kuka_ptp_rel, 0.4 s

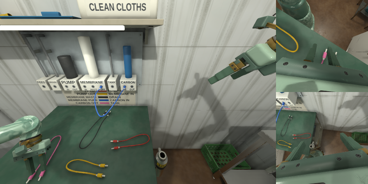R joints 107 70 -61 116 137 -117 69, 427 -306 486, 52 20 -83, 34 -94 -1, 110. L joints 62 74 -85 86 138 -114 -113, 291 465 85, -52 -19 -83, -34 94 0, 34. Torso joints 423. Base. Head 0 33. Camera 129 0 620, 84 0 -55, 0 -100 0

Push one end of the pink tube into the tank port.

L: PTP_REL {A1 0.02, A2 -1.62, A3 0.64, A4 -4.25, A5 -1.62, A6 -3.12, A7 -5.90}
